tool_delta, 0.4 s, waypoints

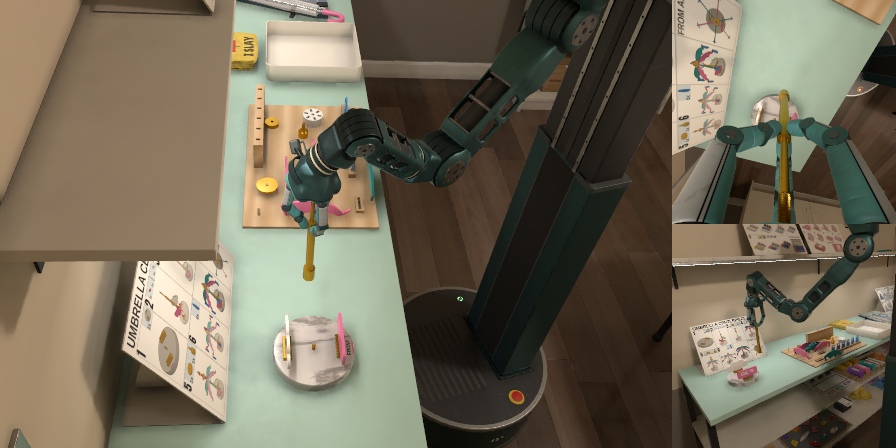R 18 903 861, 1 100 1, 99 -1 -11, 9, tips 0 -12 152, 11 6 152, -12 7 152. Base. Camera 1183, 5 72 69, 100 -7 0

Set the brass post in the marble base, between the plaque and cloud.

R406535534500499479499t500519489i476486482m524486483 B500500500
